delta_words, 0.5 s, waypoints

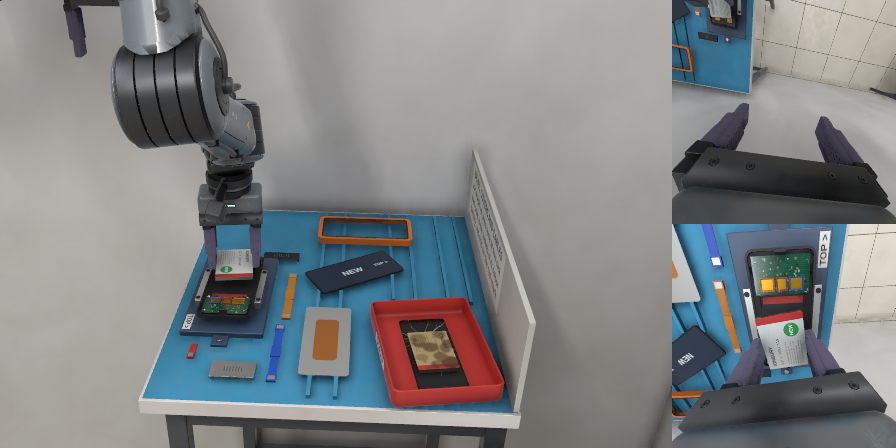R -153 596 950, 0 100 0, -100 0 -9, 57. L -361 315 1139, 0 100 0, -100 0 4, 94. Base. Camera 655, 1 49 87, 100 -2 0

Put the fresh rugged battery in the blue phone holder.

R left 2 down 2 near 17 cw 7 close 5 L away 1 tipaway 0 B500500500
